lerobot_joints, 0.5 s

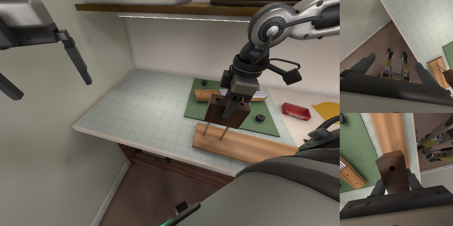R joints 9 121 -2 138 -63 73 -5, 269 -309 190, 1 0 -100, -71 70 0, 50. L joints 132 28 -105 96 -53 93 -115, 393 91 314, 0 0 -100, 0 -100 0, 110. Torso joints 437. Base. Camera 112 -35 439, 62 -30 -72, -43 -90 0
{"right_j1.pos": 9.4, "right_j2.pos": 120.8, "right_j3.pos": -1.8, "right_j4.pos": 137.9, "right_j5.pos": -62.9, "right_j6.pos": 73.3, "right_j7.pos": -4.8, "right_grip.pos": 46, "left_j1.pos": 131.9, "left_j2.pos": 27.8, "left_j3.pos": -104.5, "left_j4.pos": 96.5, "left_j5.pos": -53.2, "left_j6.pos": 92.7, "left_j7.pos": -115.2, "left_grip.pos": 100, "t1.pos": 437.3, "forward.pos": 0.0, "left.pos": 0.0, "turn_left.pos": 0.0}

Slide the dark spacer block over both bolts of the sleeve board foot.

{"right_j1.pos": 8.1, "right_j2.pos": 120.1, "right_j3.pos": -3.1, "right_j4.pos": 138.9, "right_j5.pos": -65.4, "right_j6.pos": 71.5, "right_j7.pos": -3.7, "right_grip.pos": 34, "left_j1.pos": 131.9, "left_j2.pos": 27.9, "left_j3.pos": -104.5, "left_j4.pos": 96.5, "left_j5.pos": -53.2, "left_j6.pos": 92.7, "left_j7.pos": -115.2, "left_grip.pos": 100, "t1.pos": 437.4, "forward.pos": 0.0, "left.pos": 0.0, "turn_left.pos": 0.0}
